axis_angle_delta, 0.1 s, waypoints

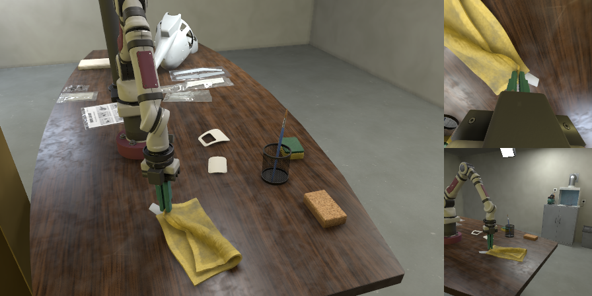R 31 -390 42, 1 1 -100, -87 49 0, 4. Camera -9 -1053 603, 23 82 -52, 96 -27 0

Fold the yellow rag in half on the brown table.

position: -0.7 0.4 -1.4; rotation: -0.05 0.03 -1.00 1.3; gripper: 1.4
